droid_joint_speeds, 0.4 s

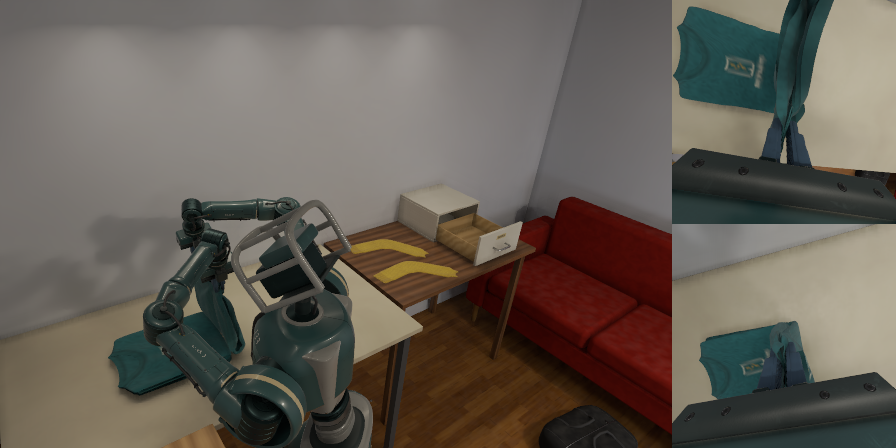R joints 126 50 -118 84 -84 93 72, 526 -373 1089, 14 -24 -96, -69 -72 8, 8. L joints 107 -17 -80 71 -84 85 47, 374 -229 1088, 14 -25 -96, -69 -72 9, 9. Torso joints 372. Base. Camera -226 843 1944, 19 -87 -46, -97 -24 5

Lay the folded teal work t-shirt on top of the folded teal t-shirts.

[-0.11, -0.09, 0.09, -0.10, 0.05, -0.18, 0.07, 0.95, 0.03, 0.08, -0.08, 0.01, -0.04, 0.09, -0.12, 0.96, 0.000, 0.000, 0.000, 0.000]
